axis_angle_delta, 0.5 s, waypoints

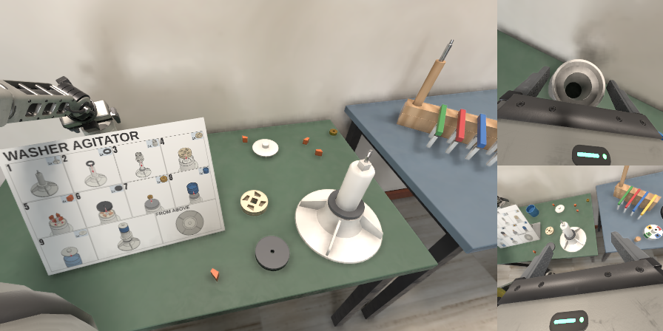R 420 -291 491, 59 49 -64, 64 -77 0, 110. L 508 715 135, 44 51 -75, 76 -65 0, 108. Base. Head 23 45. Camera 115 32 583, 65 28 -71, 40 -92 0

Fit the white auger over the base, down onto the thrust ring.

right position: 0.1 0.1 0.0; rotation: 0.02 0.04 1.00 0.5
left position: 0.0 0.0 -1.1; rotation: 0.97 0.02 -0.25 0.1
base: 0.0 0.0 0.0
